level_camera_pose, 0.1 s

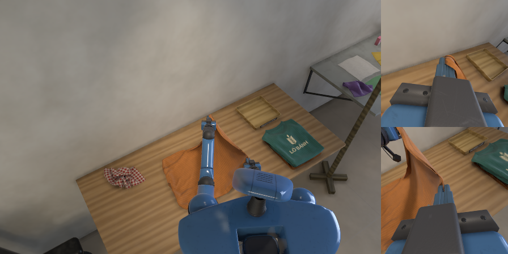R 299 1654 1103, -7 50 86, 100 0 9, 3. L 72 1657 1459, 5 32 95, 100 0 -5, 2. Base. Camera 2741, -2 77 64, 100 3 0
R575914526493550586600500509003 L518914615505532595600500495002 B500500500

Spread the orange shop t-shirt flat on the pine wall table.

R575916525493552585600500509000 L518917614505533594600500495000
